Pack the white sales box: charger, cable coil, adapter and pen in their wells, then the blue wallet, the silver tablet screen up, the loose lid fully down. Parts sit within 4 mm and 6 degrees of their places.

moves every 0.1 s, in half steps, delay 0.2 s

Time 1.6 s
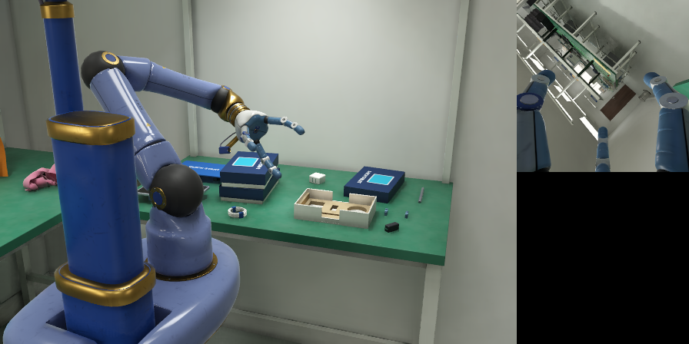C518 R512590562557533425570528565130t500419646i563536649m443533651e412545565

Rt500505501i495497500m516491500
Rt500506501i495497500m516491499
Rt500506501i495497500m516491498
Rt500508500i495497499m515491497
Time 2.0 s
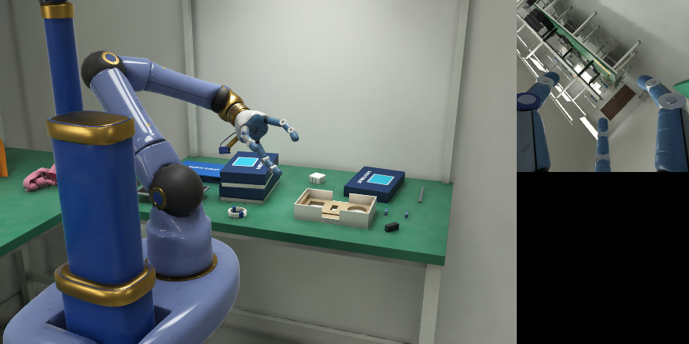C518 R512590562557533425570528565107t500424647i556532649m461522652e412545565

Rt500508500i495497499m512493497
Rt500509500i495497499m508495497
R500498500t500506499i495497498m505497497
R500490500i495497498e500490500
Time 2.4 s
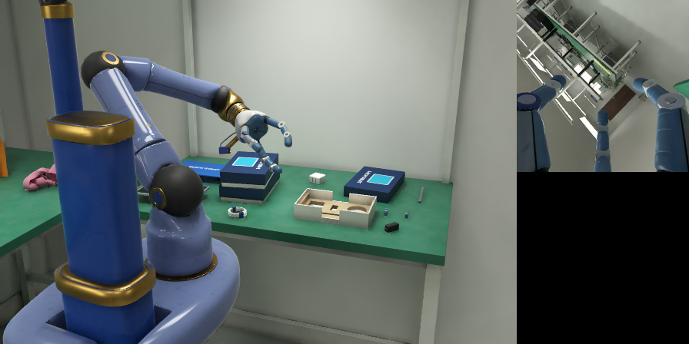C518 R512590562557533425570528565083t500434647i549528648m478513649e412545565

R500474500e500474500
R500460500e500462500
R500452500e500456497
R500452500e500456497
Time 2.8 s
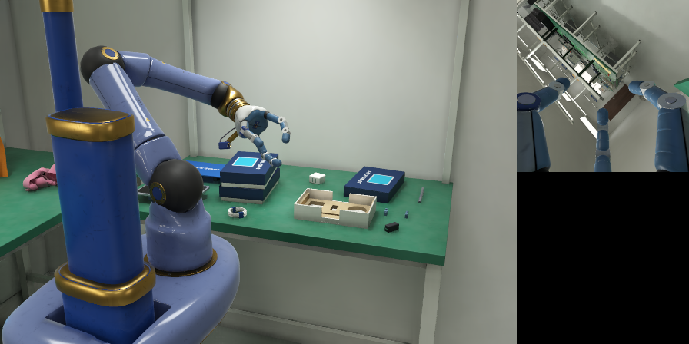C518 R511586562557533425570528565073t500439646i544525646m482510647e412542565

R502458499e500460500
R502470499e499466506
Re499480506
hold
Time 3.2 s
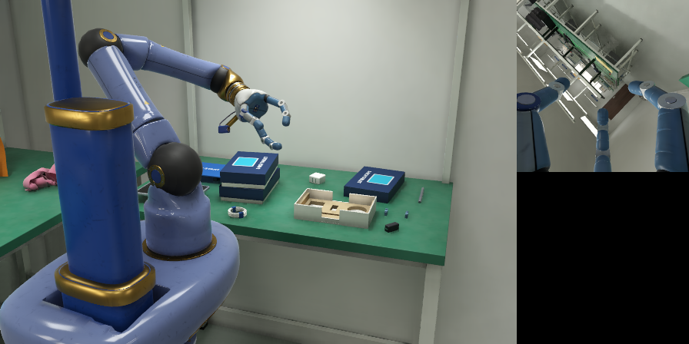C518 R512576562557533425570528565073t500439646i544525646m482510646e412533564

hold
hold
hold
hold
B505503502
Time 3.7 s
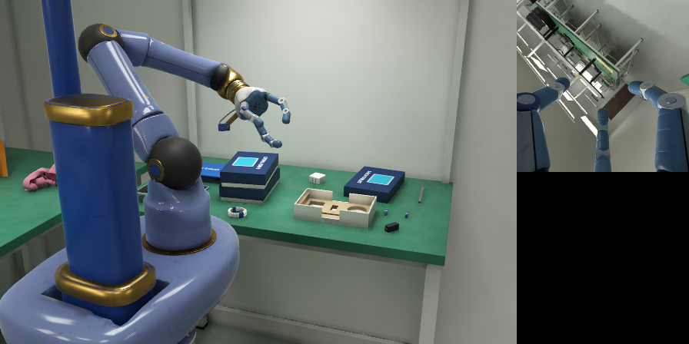C518 R512576562557533425570528565073t500439646i544525646m482510646e412530565

B512507505
B520512507
B527516510
B532520513
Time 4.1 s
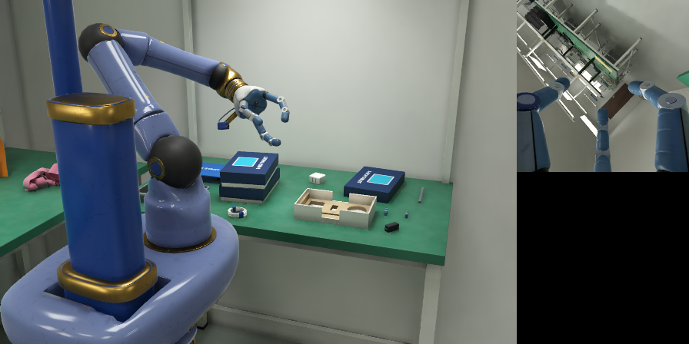C518 R511576567558533425569528566073t500439646i544525646m482510646e411530568

B537523514
B540524515
B541525516
B541525516
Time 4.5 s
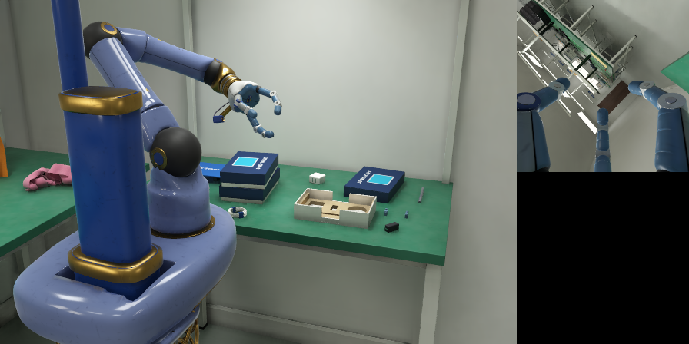C518 R507576587561533428567528569073t500439646i544525646m482510646e408530583

B540525515
B537523514
B531519512
B525515510
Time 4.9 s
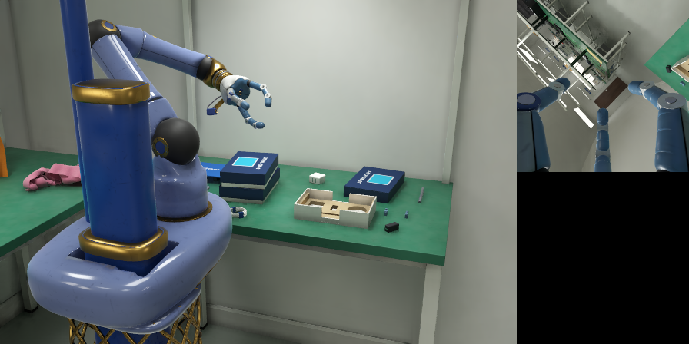C518 R501576611564533431563529572073t500439646i544525646m482510646e402530602

B519511507
B511507504
hold
hold
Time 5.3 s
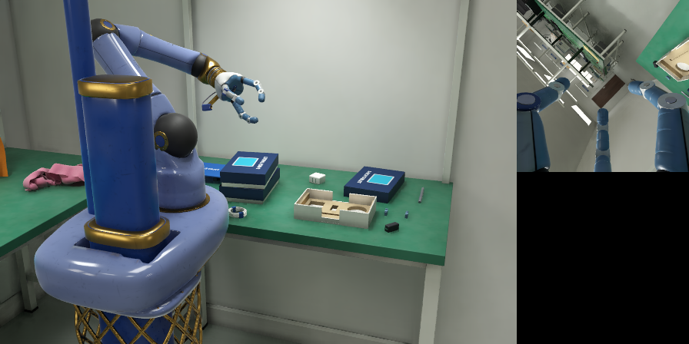C518 R497576624566533432561529574073t500439646i544525646m482510646e398530614

hold
hold
hold
hold
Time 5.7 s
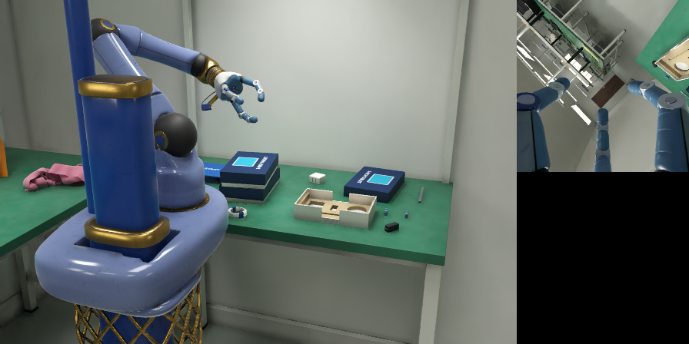C518 R497576624566533432561529574073t500439646i544525646m482510646e398530614

hold
hold
R501498502503500500500
R501494507509500498500
R498488514519498495500e504482479
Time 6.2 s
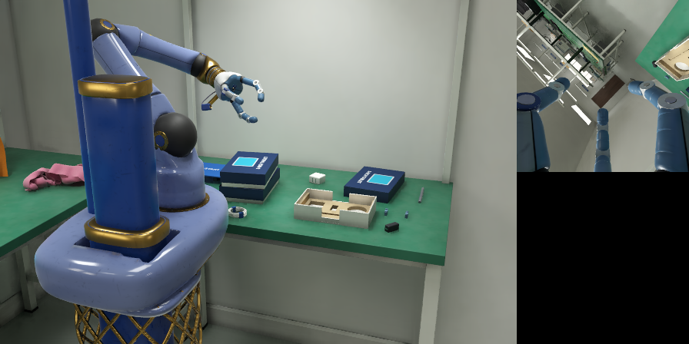C518 R497576624566533432561528574073t500439646i544525646m482510646e398530614

R499482521532498495500e510470467
R499474528545500495500e517462456
R500464536553502494500e524454446
R504458538563506496500e533448438
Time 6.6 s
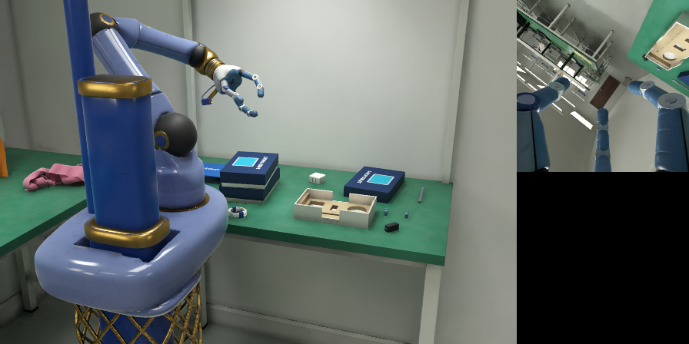C518 R497573628567544440561512578073t500439646i544525646m482510646e399526610

R509454541571510500500e545444434
R516450543576516504500e560442430
R525450541579522509500e578444431
R535454541581530515500e595450436
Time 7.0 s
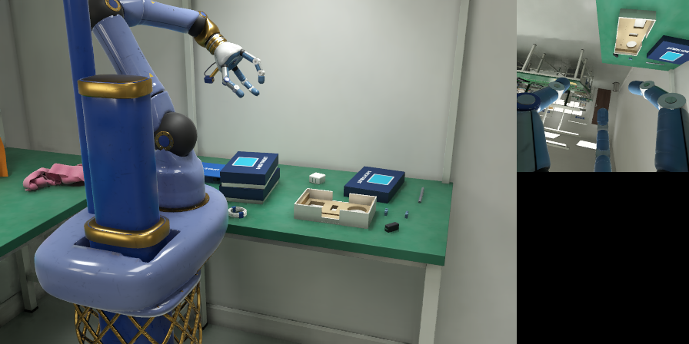C518 R498563638565567465566471569073t500439646i544525646m482510646e406515597

R551462542580540524500e609456448
R565478543576548532500e623466462
R575498548567556537500e632478480
R585522553558564541500e639492503
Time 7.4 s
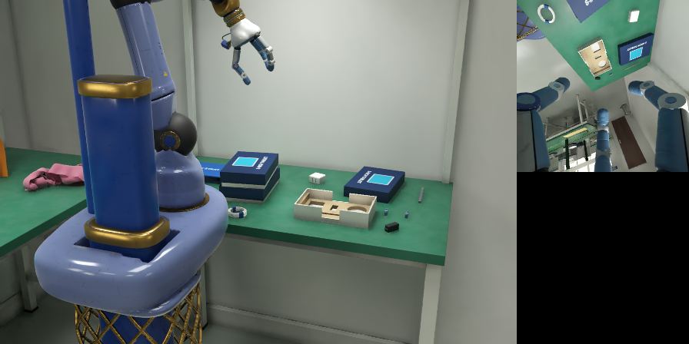C518 R507555648548587498585453523073t500439646i544525646m482510646e427504583

R591550558547570544500e638506527
R592578562535572544500e631522550
R588604563521576540500e618536570
R577626566510576533500e599548587
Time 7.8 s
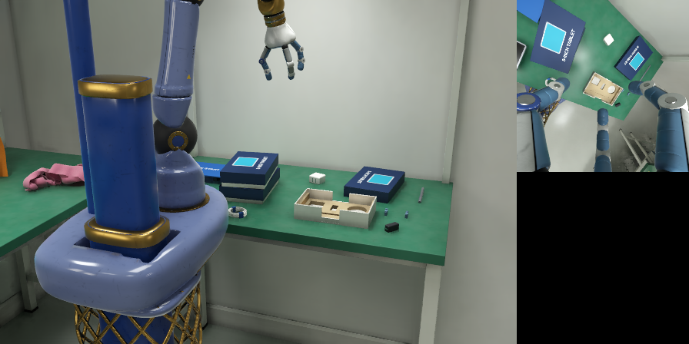C518 R526563660523596518591486461073t500439646i544525646m482510646e458502583

R565640563503574526500e579560601
R553648558495572517500e557570608
R542650553489570506500e535578612
R531642547485564497500e514580611
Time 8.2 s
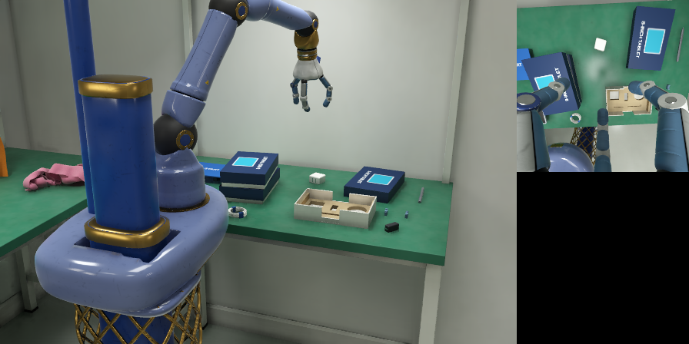C518 R543596676507599512549507413073t500439646i544525646m482510646e485517609

R522630541483556488500e494582606
R514616537485548481500e477582597
R508600537487540474500e464580587
R504580535491532472500e457574575
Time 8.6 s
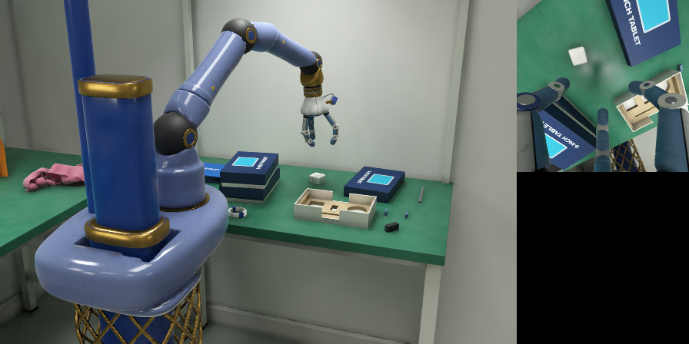C518 R549626685514599495506494400073t500439646i544525646m482510646e485537633

R500564536495526471500e455568563
R496552534496520472500e454562551
R493540531497514474500e456554542
R494528528500510477500e462542530
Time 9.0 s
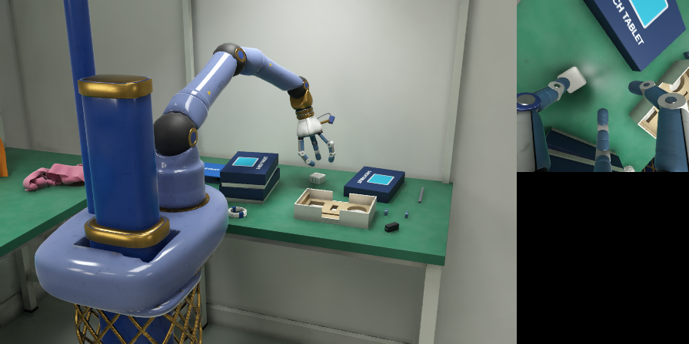C518 R549640691530594485485489402073t500439646i544525646m482510646e479549645

R494518522500508484500e469534519
R495512514501504489500
R496506508
R500502503500500497500
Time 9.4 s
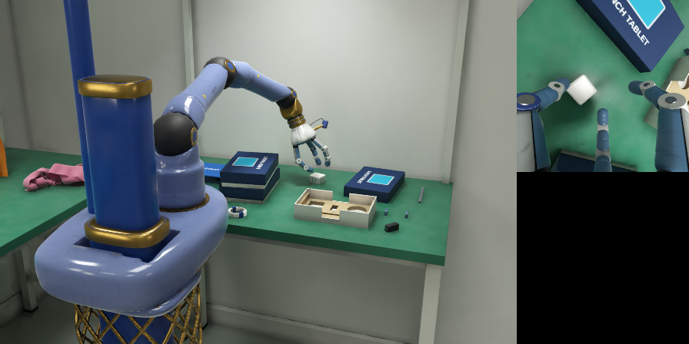C518 R548646697541589482476491403073t500439646i544525646m482510646e471560652

hold
hold
hold
R507510502
R512520503500498497500
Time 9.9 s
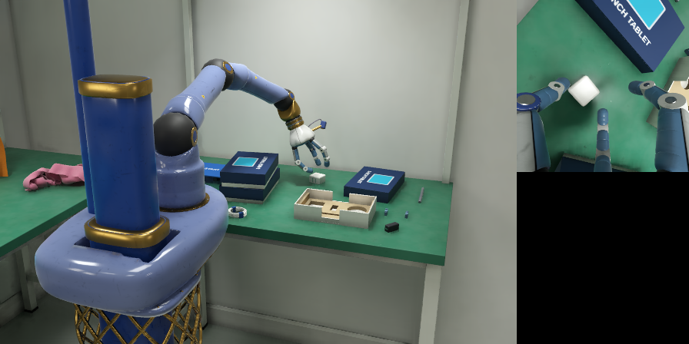C518 R548646698543588482476492403073t500439646i544525646m482510646e470561653

R514528502
R508530501
R504528499
R502524499
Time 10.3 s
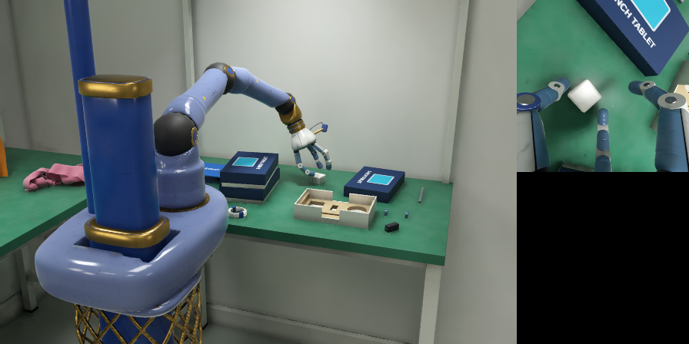C518 R550650698544588482476492403073t500439646i544525646m482510646e471565653

R500514500
hold
hold
hold
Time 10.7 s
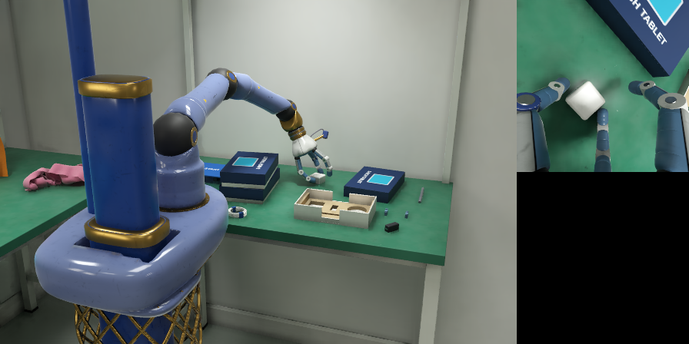C518 R551656698544588482476493403073t500439646i544525646m482510646e472568654

hold
Rt500515500m507496500
hold
hold
Rt500505500m506497500
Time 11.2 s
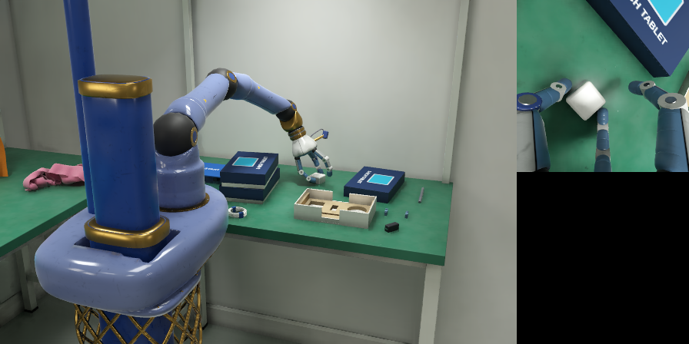C518 R551655698544588483477493403066t500446647i544525646m484509647e472568654

Rt500506500m506495500
Rt500507500m505494500
Rt500508500m506491498
Rt500508500m507488495
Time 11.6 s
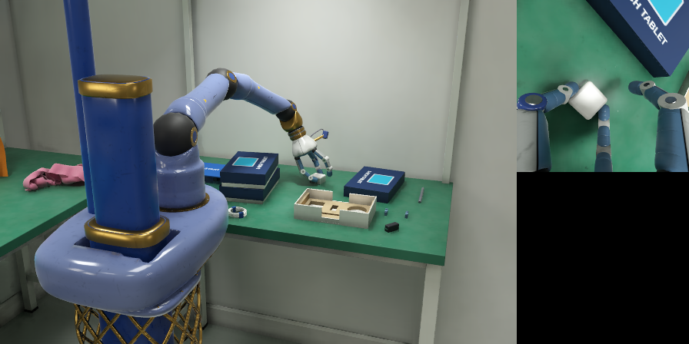C518 R551655698544588483477493403059t500452647i544525646m490508648e472568654

Rt500508500m507486493
Rt500509499m504485494
hold
hold
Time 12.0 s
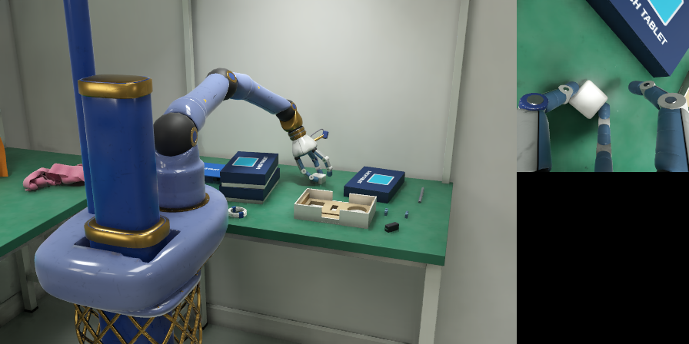C518 R551655698544588483477493403057t500452647i544525646m492507648e472568654

R500484500
R500468500
R499466498
R500472500
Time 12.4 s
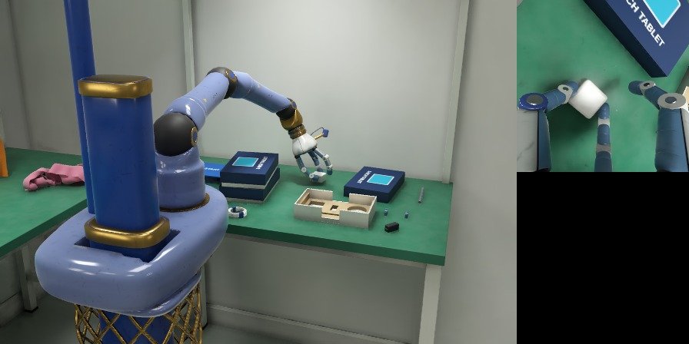C518 R551653698545588483477493403057t500451647i544525646m492506648e472567654

R500484500
hold
hold
hold
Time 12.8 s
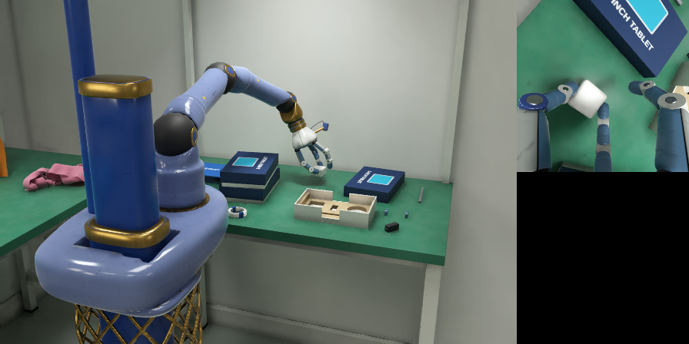C518 R551648698545588483477493403057t500451647i544525646m492506648e471564653

R499492483501498502500
R496482460503498500500
R493472437504498502500
R491466421504496502500
R490464409504496502500
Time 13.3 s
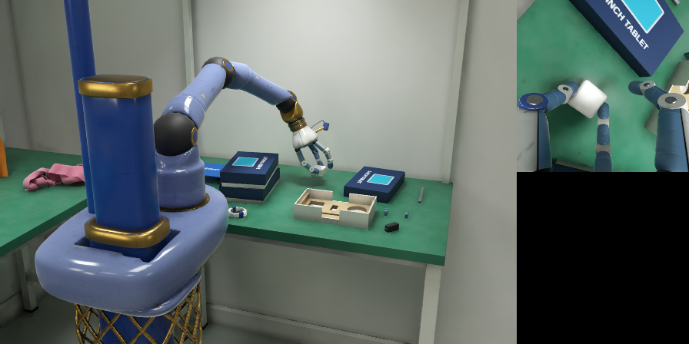C518 R551647694544588484477494403057t500451647i544525646m492506648e469558652

R488466407505496503500
R492472405505498503500
R492478405504498502500
R492482405504496502500
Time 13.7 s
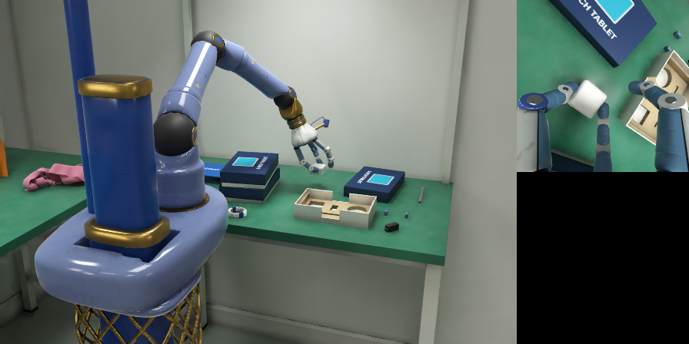C518 R548639675544589490481498402057t500451647i544525646m492506648e464538643

R492490405504496505500
R491510408504498505500
R491530418504498502500
R494546434504498502500
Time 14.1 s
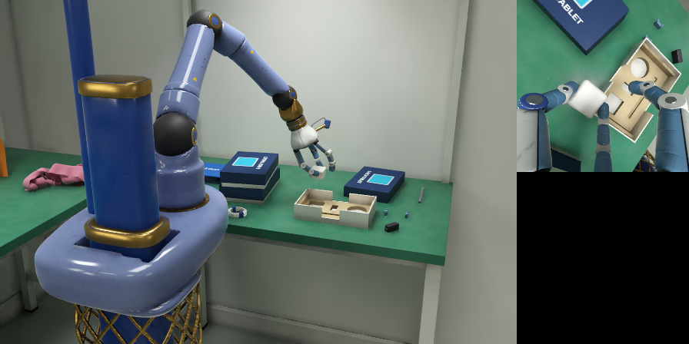C518 R546636654542591495484502401057t500451647i544525646m492506648e464525631

R496552452
R499542476
R498528491
R500514497500498500500
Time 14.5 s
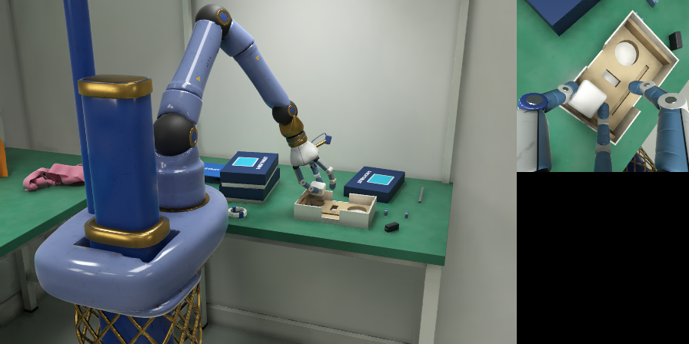C518 R545645639541591498485504401057t500451647i544525646m492506648e471523627

R500506500
hold
hold
hold
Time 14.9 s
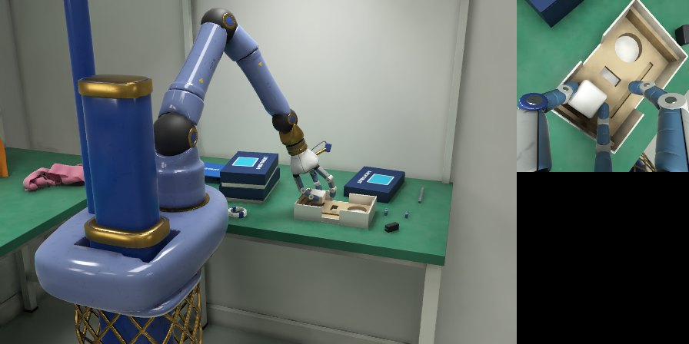C518 R545649638541591498486504401057t500451647i544525646m492506648e474525628

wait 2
R497506500501502502500
R496510498504502502500
R499512498
R500510500
R500504497
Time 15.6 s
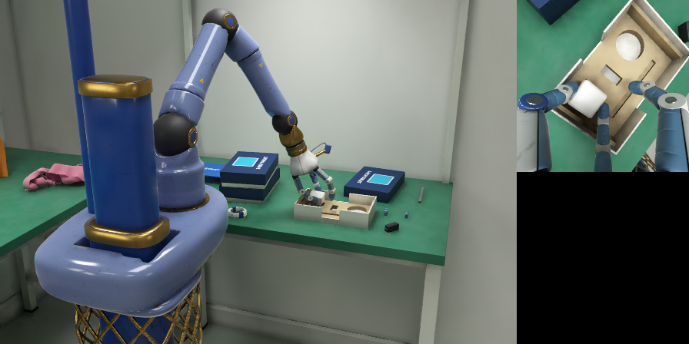C518 R544650638540592499485505401057t500451647i544525646m492506648e475525628

R502502493
R500502497493500498500
R498502504485500494500
R497502505483500491500
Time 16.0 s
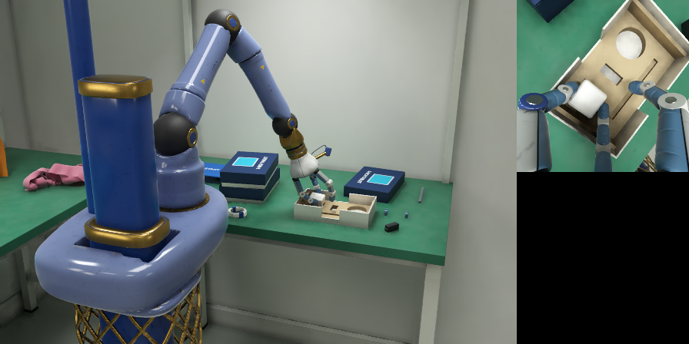C518 R545652637540592499485506401057t500451647i544525646m492506648e476526628

R498502507484500492500
R499506506491500495500
R498510504
R498506501499500498500
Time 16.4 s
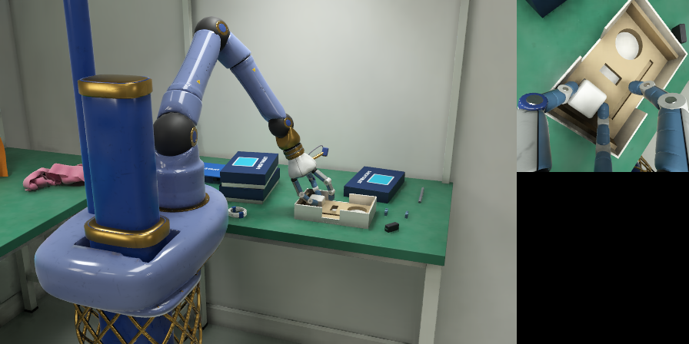C518 R544653638544589489486495401057t500451647i544525646m492506648e467532637

hold
R500500500
hold
hold
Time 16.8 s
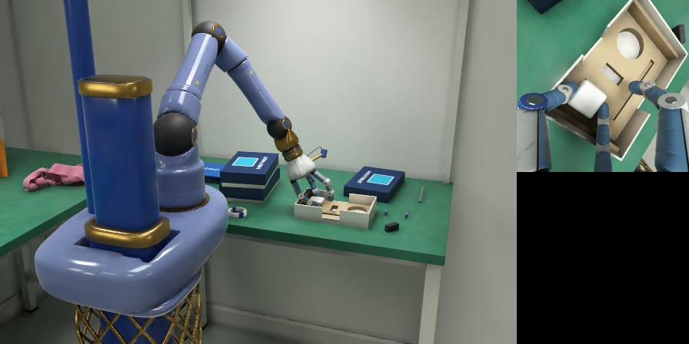C518 R544654638546588488485494401057t500451647i544525646m492506648e466534640

Rt500491499m493504500
Rt500484499
Rt500479498
Rt500479497m493504499
Rt500487497m492504500
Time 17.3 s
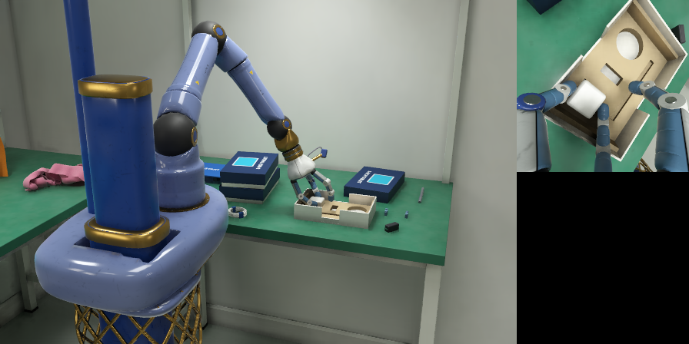C518 R544654638546588488485494401062t500446647i544525646m490507647e466534639

Rt500497499m491504501
hold
hold
Rt500517502m504496501
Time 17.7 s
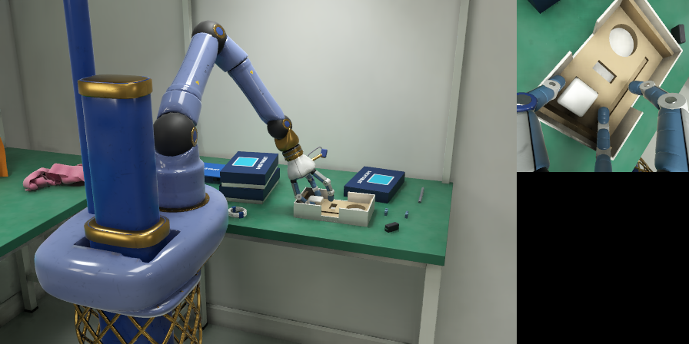C518 R544654638545588487486493401075t500433645i544525646m485510646e466534639

Rt500522502m506495501
Rm505494500
Rm505494500
Rt500501500m502497500
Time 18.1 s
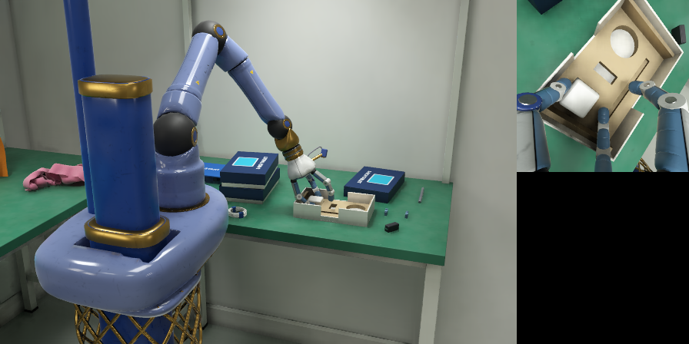C518 R544654639545588488486494401066t500445647i544525646m485509648e466534639

Rt500493499m500499500
Rt500486498m497501499
Rt500482497m491504501
Rt500485498m493504501
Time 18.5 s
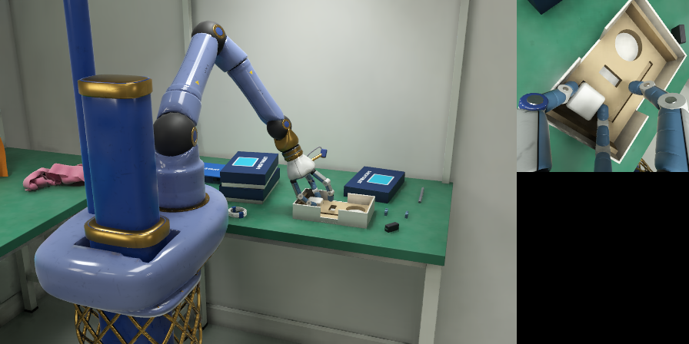C518 R544654638546588488486494401060t500450647i544525646m488507649e466534640

Rt500492499m497503501
Rt500501501m496504502
Rt500509502m495505503
Rt500516503m495506503
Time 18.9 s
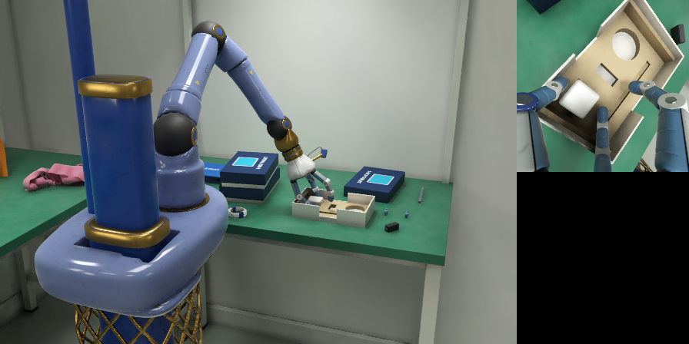C518 R544654638546588487485494401073t500436645i544525646m484508648e466534640

Rt500512501m494505503
Rt500503500m493504503
Rt500500499m492502503
Rt500497498m491500502
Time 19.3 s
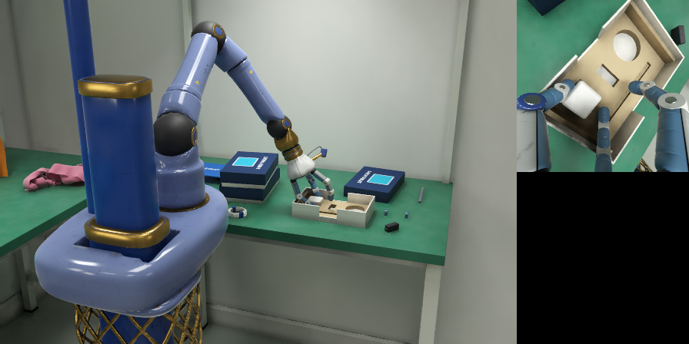C518 R544654639546588488486494401067t500446648i544525646m484512649e465534639

Rt500497498m491499502
Rt500496498m490498502
Rt500498500m490498502
Rt500501501
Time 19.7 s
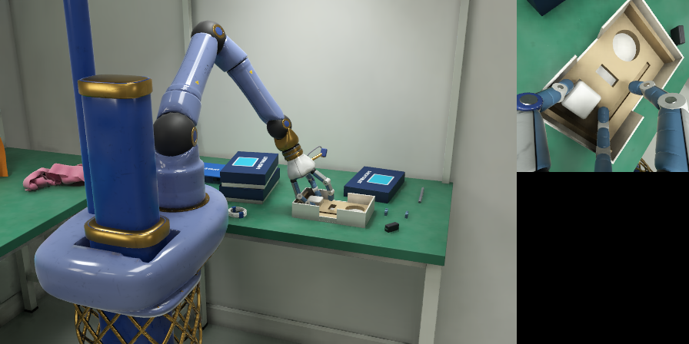C518 R544653639546588488485494401069t500443646i544525646m484510649e465534639

R498496501m490499502
R500482503t500502501m489500502
R493460501m493502501e484472480
R482434496497500500500t500501500m502503499e462456471
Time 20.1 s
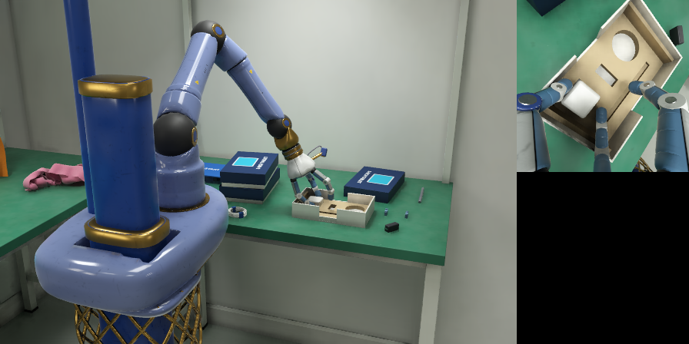C518 R544653639546588488486494401071t500443646i544525646m478508650e465533639

R459428494493500498500t500502500m505503497e431458473
R433436492489498496500
R416448490485498494500m503500497
R409456490484500492500t500501500
